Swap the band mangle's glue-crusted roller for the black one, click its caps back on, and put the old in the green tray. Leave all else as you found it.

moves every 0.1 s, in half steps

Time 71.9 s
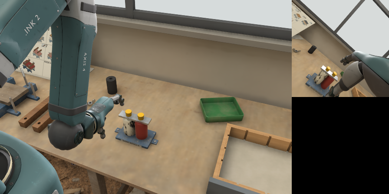C537 R469632399518588544540452578096t515488623i521606624m504606625e464516378

hold
Rm500498500
Ri498500500m500481499
R499500502i496500500m500456485
Ri495500500m501445462
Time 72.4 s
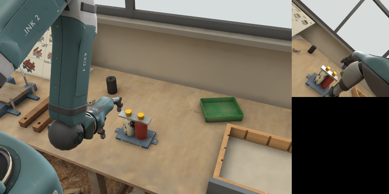C537 R469632399518588544540452578086t515488623i518605624m504572617e464516378

Rm502459456
Ri498500500m502482469
Rm501496487
Rm500499494
Rt500501500i499499500m500500495
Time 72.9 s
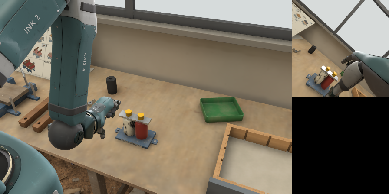C537 R469632400518588545540452578072t515488623i516605624m506543577e464516378

R501496509495496494500t500511501i499489501
R504490522490488484500t500509501
R503486530486484477500t500508501
R505486531484482476500i501498500
R505488531483482474500t500509501i501492501m500500499
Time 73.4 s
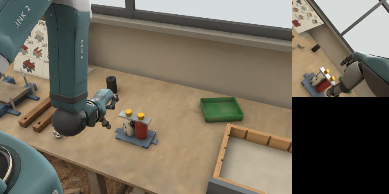C537 R470630406528588538522456587055t515499625i515594625m506544574e460509376

R505488531483480474500t500501500i500498500m500500501
R503488530485480474500t500505501i500494501m500500499
R501488530485480474500t500498500i500503500m500500501
R502490528485480474500i500503500
R502490528485480474500t500498499
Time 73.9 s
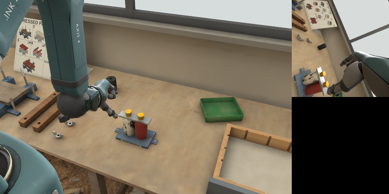C537 R471627413543585532495467594052t515501625i515592626m506544575e456502373

R504488528485480474500
R504488528485480474500
R502490528487480475500
R502490528487480475500
R504490528487480475500
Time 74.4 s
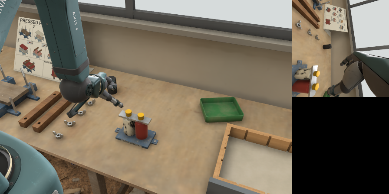C537 R473624421557576531471483594053t515501624i515593626m506544575e452498370

R505488531487480475500
R505488531487480475500
R505488531486480477500
R503492524490486484500
R501496511
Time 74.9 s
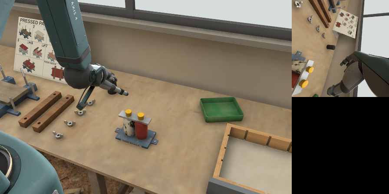C537 R474621428566568533455500589053t515501624i515593626m506544575e450496369

R499498502501498498500
hold
hold
R500506500
R502518501e500518500
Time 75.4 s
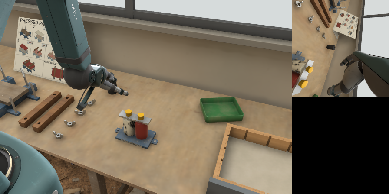C537 R474621428566568533455500589053t515501624i515593626m506544575e450496369

R502534501e501534498
R501546498e500546500
R501552498e502552507
R500550500e503548505
R500544500e499544502
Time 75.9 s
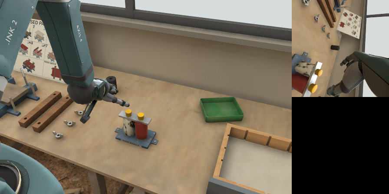C537 R475634428566568533455500589053t515501624i515593626m506544575e450508370

R500540500e500540500
R500534500e499536497
R500524500e497526489
hold
hold
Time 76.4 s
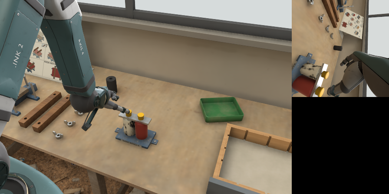C537 R474640428566567533455500589053t515501624i515593626m506544575e450516369

hold
hold
hold
R510524503500502500500t500510500i500491500
R517546507500504500500t500512500i500489500
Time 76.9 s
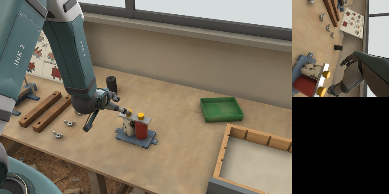C537 R476644429566568533456500590045t515506624i515588626m506544575e451517370

R518552510t500512500i500489500
R516544509500504500500t500511500i500489500
R513534504t500510500i500488500
R510524503t500509500i500488500
R506514502t500509500i500487500
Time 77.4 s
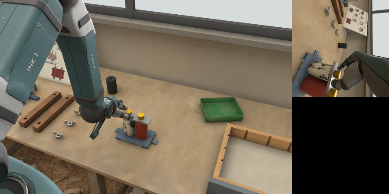C537 R479653431567568531457500590021t515521624i515570626m506544575e455527377

Rt500509500i501487500
Rt500510500i500493500
Rt500505500i500498499
R500500500t500505498i501490497m500500498
Rt502512495i503482493m500500497
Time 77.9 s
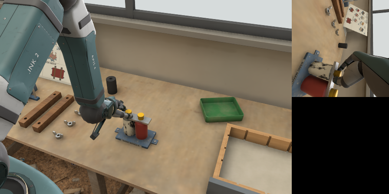C537 R479654431567568531457500591009t515529624i516562626m506544574e455528377

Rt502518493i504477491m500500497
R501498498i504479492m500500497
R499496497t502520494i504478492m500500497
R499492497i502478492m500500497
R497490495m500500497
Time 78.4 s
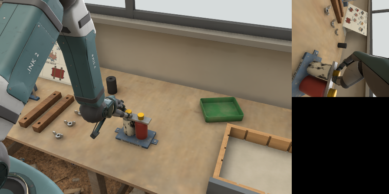C537 R479653431567568531458500591008t518529624i517560626m506544569e455527377

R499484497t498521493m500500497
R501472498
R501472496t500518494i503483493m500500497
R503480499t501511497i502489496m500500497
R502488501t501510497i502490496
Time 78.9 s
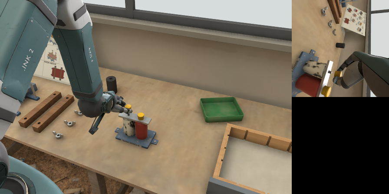C537 R479647431567568531457500590008t515529624i516559625m506544565e454522373

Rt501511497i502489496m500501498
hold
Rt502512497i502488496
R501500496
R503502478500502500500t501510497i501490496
